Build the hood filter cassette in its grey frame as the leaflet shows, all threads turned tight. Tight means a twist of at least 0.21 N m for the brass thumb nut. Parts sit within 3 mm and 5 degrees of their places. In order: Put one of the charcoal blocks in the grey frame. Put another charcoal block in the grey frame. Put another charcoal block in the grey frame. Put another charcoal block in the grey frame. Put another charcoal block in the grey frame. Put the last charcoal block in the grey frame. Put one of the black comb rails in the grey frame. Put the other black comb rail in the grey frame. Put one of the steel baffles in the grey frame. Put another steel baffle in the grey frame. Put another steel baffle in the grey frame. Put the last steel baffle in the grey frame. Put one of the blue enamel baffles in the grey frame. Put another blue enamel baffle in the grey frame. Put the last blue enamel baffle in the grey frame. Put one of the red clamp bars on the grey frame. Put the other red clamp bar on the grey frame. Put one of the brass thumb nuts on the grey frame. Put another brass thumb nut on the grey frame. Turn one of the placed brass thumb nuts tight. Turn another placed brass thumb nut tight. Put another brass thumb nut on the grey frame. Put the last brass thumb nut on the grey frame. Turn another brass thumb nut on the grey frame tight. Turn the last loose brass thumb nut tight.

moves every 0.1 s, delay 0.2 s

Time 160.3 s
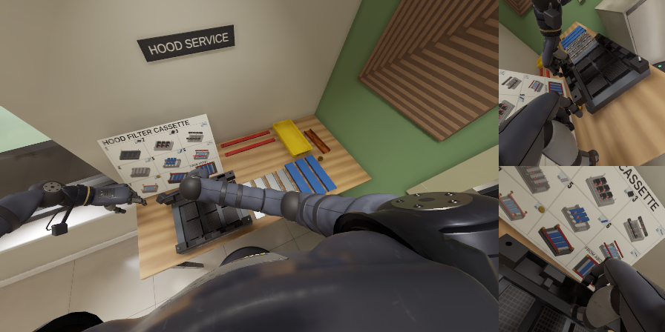C558 R450662324507600501462501592013t515528624i516567625m507545563r490542556l478542551e536622291 L394653299500600500408500461040t515491624i515416626m506456574r490460566l479461560e366563226 E482558

R501503500499501503500
R501504500499500503500
R501502500499500502500
R501501500
R500501500500499501500
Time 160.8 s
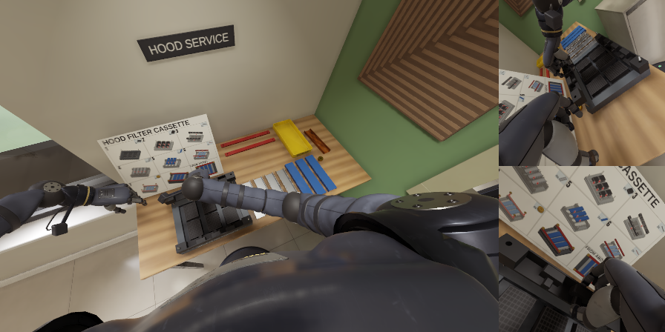C558 R450663324504600500463501593013t515528624i516567625m507545563r490542556l478542551e538623290 L394653299500600500408500461040t515491624i515416626m506456574r490460566l479461560e366563226 E482558

R500501500500499501500
R501500500500500501500t502511497r500501500
R501500499500501501500
R501500499
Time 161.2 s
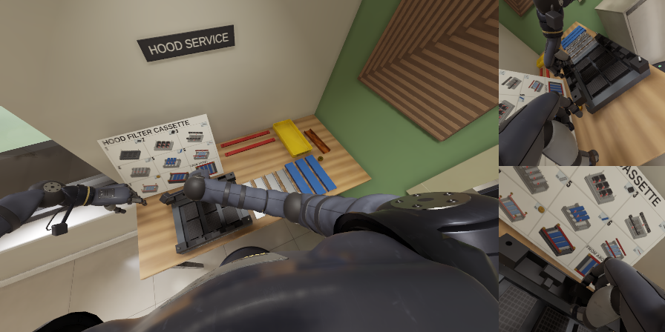C558 R450664324503600500462501592013t515528624i516567625m507545563r490542556l478542551e539623290 L394653299500600500408500461040t515491624i515416626m506456574r490460566l479461560e366563226 E482558

R501500500499500501500
R500501501
R500503500
R500505500
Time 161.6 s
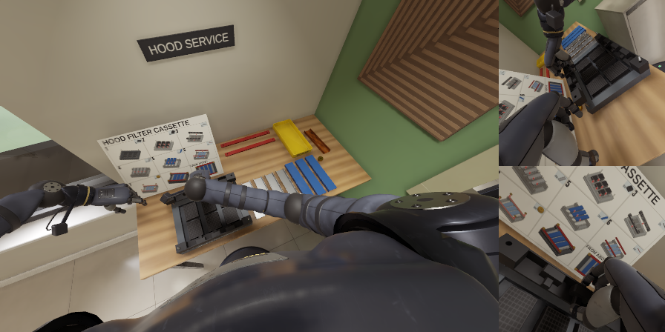C558 R450664324501600499463501593013t516528624i516567625m507545563r490543556l478542551e539624290 L394653299500600500408500461040t515491624i515416626m506456574r490460566l479461560e366563226 E482558

R500507500
R500507500
hold
hold
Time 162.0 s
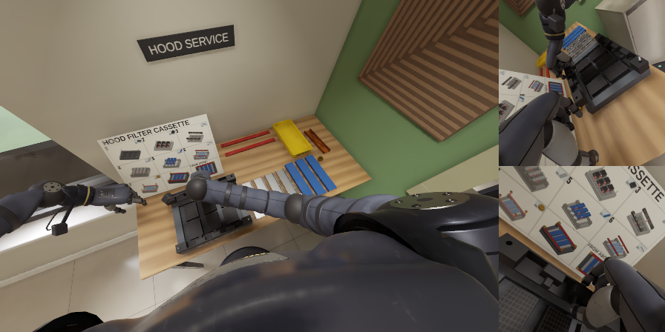C558 R450667324501600499462501593013t516528624i516567625m507545563r490543556l478542551e539624289 L394653299500600500408500461040t515491624i515416626m506456574r490460566l479461560e366563226 E482558

R501504500
hold
hold
R501503499500500499500
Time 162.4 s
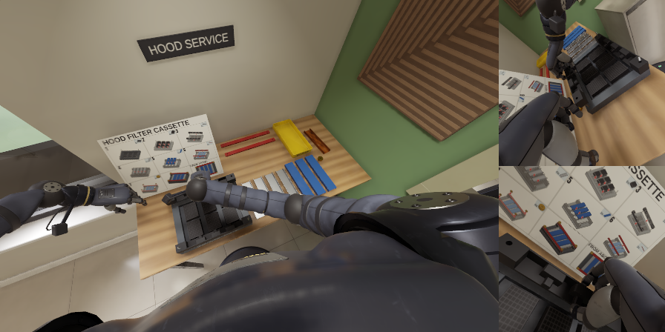C558 R450667325501600499462501593013t516528624i516567625m507545563r490543556l478542551e539624289 L394653299500600500408500461040t515491624i515416626m506456574r490460566l479461560e366563226 E482558

R501502499
R502502500
R502503500
hold
R500501501
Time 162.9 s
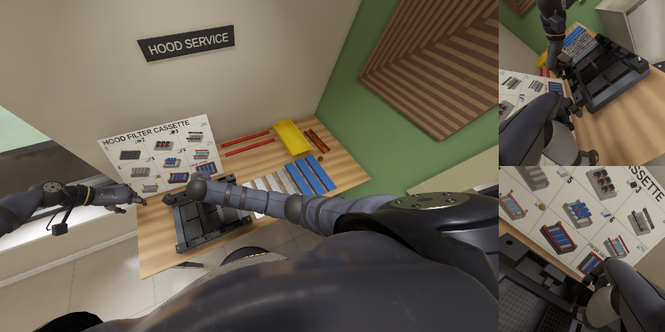C558 R450667324501600500462501593013t516528624i516567625m507545563r490543556l478542551e539624289 L394653299500600500408500461040t515491624i515416626m506456574r490460566l479461560e366563226 E482558

R499500501
R499500499
hold
hold
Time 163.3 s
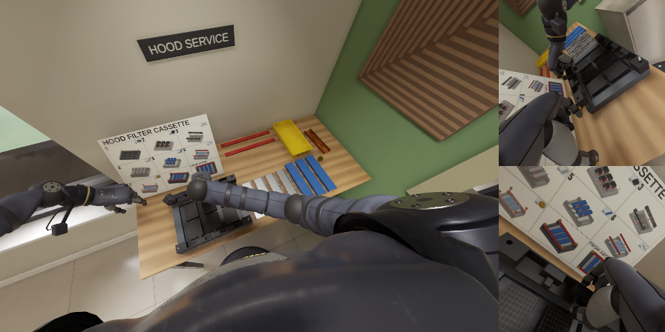C558 R451668324502600499462501593013t516528624i516567625m507545563r490543556l478542551e539624289 L394653299500600500408500461040t515491624i515416626m506456574r490460566l479461560e366563226 E482558

R501500499
hold
R501500500
R501500501
hold
R500500500
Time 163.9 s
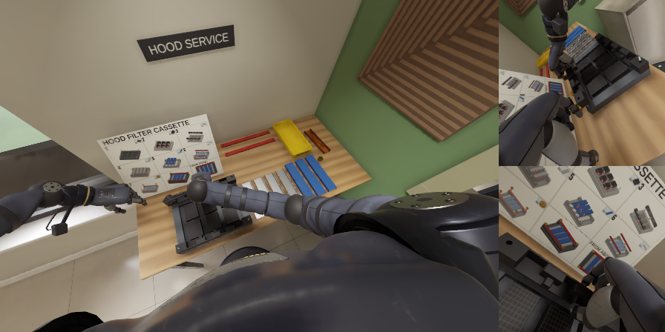C558 R451668324502600499462501593013t516528624i516567625m507545563r490543556l478542551e540624289 L394653299500600500408500461040t515491624i515416626m506456574r490460566l479461560e366563226 E482558

R499501500
hold
R500500499
hold
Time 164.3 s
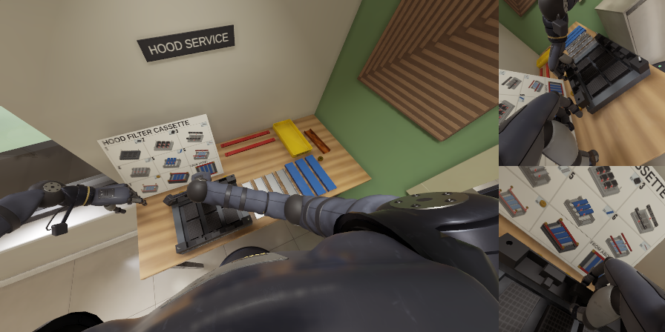C558 R450669324502600499462501593013t516528624i516567625m507545563r490543556l478542551e539624289 L394653299500600500408500461040t515491624i515416626m506456574r490460566l479461560e366563226 E482558

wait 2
R501502500
R501505500
R501509500
R500511500500499500500
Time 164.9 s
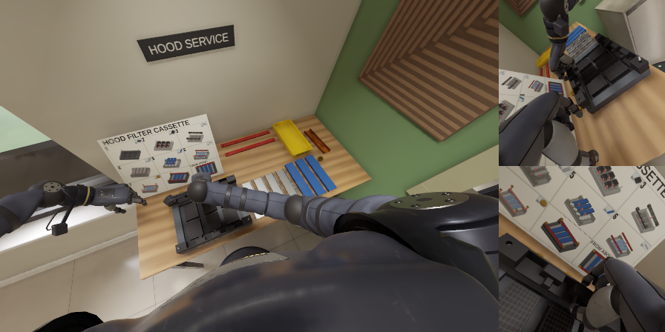C558 R451670324502600499462501593013t516528624i516567625m507545563r490543556l478542551e540624289 L394653299500600500408500461040t515491624i515416626m506456574r490460566l479461560e366563226 E482558

R500511500
R501509500
R500506499500500501500
R500503499
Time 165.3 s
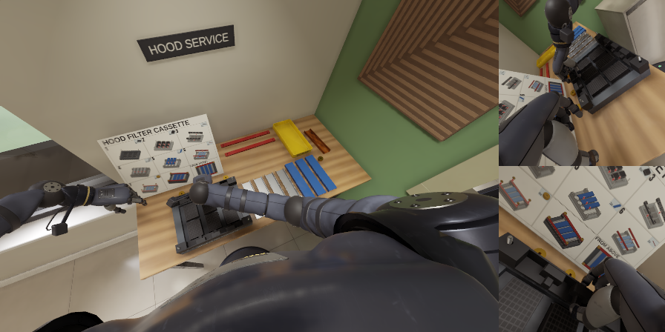C558 R451674324502600499462501592013t516528624i516567625m507545563r490543556l478542551e540625288 L394653299500600500408500461040t515491624i515416626m506456574r490460566l479461560e366563226 E482558

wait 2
R500501500t500505499i500495499
Rt501500500i500499500
R501500500t500498500i500502500
Rt500497500i500503500
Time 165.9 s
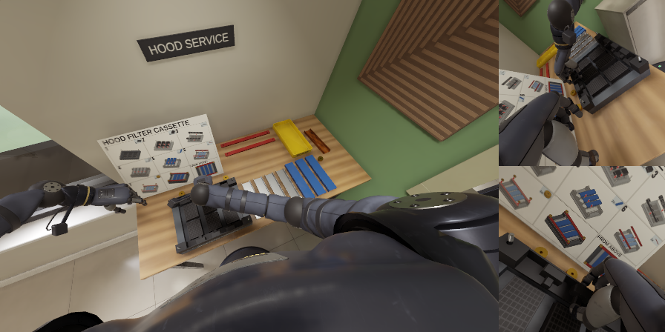C558 R450676324501600499462501592014t516528624i516567625m507545563r490543556l478542551e540625287 L394653299500600500408500461040t515491624i515416626m506456574r490460566l479461560e366563226 E482558

Ri500503500
Rt500498500
R500498500t500497500m500499505r500500503l500499501
R500490500m500498507r500497506l501498505e501497506
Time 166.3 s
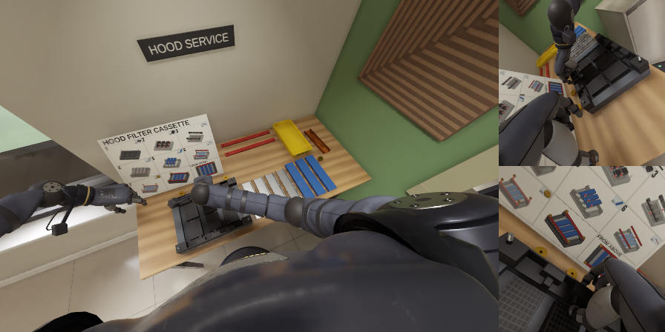C558 R451676324501600499462501592018t516525624i516571625m507545563r490543556l478542551e540625287 L394653299500600500408500461040t515491624i515416626m506456574r490460566l479461560e366563226 E482558

R500479500500499500500t499498500m500498508r500499504l500498504
R503469500500498500500i499501500m500500506r500498506l501498506
R507463501500496500500t499495500i499505500r500499505
R514471501500493500500t500494500i500506500m499501502r500498503l501500504
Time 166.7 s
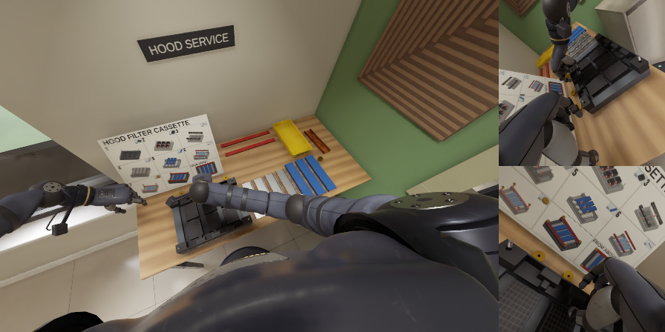C558 R451670324501600499461501592020t515522624i516571625m507543571r490541561l478540555e541624289 L394653299500600500408500461040t515491624i515416626m506456574r490460566l479461560e366563226 E482558

R521484502500489500500m499500502r500500502
R528496503500485500500i500502500m500500501l500500501
R532504503500483500500
R534507503499482500500
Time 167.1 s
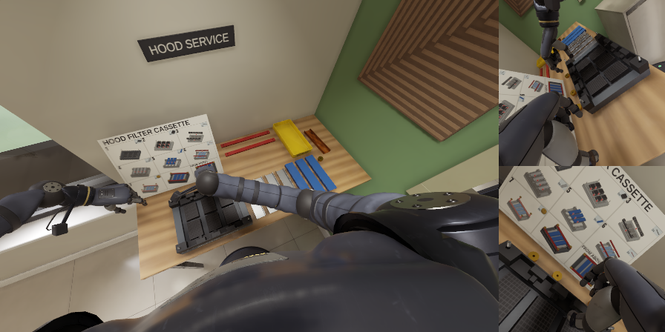C558 R457659325501600500451501587028t515517624i515577625m506544574r490540565l479539559e548623293 L394653299500600500408500461040t515491624i515416626m506456574r490460566l479461560e366563226 E482558

R535508503499481500500e547487513
R534508503500481500500e546483513
R534508503500482500500
R534507504499482501500
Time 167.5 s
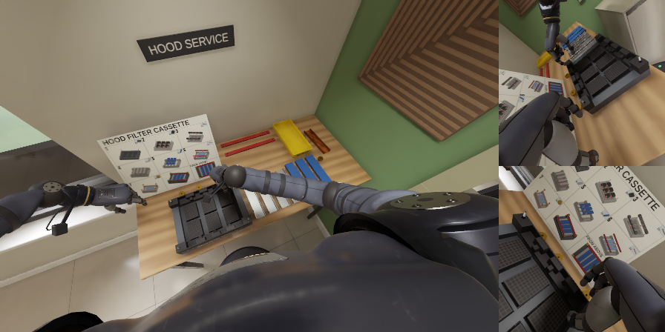C558 R471662326501600500429501571029t515516624i515577625m506544574r490540566l478539559e568620298 L394653299500600500408500461040t515491624i515416626m506456574r490460566l479461560e366563226 E482558

R534507503499482501500
R534508503500482500500
R534508503500481500500
R534508503500481500500
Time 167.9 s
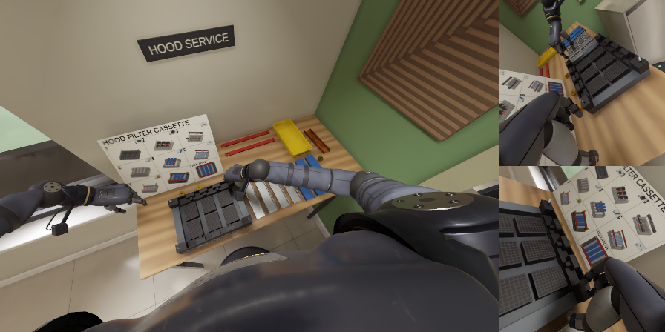C558 R488665328501600500411501545029t515516624i515577625m506544574r490540566l478539559e586611302 L394653299500600500408500461040t515491624i515416626m506456574r490460566l479461560e366563226 E482558

R534508503499482500500
R534508503499482500500
R535507504500481500500
R535507503500481500500
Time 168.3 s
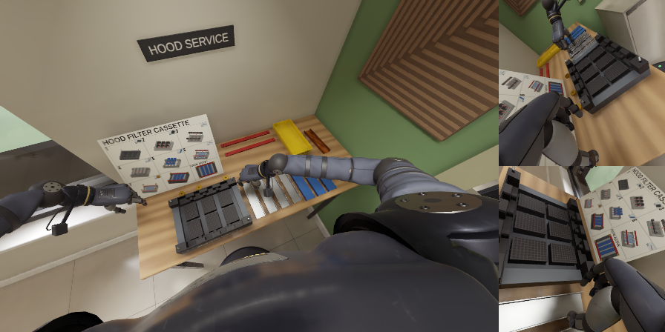C558 R503669329501600500402501519029t515516624i515577625m506544574r490540566l478539559e599599305 L394653299500600500408500461040t515491624i515416626m506456574r490460566l479461560e366563226 E482558

R534508503500482500500
R533508503499482500500
R534507503499481500500
R532507502500481501500
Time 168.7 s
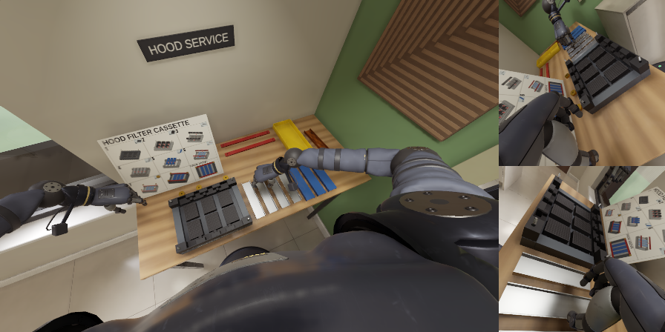C558 R518672331501600501400501491029t515516624i515577625m506544574r490540566l478539559e606589307 L394653299500600500408500461040t515491624i515416626m506456574r490460566l479461560e366563226 E482558

R529507502500483501500
R522505501500488500500
R514503501500492500500
R506501501
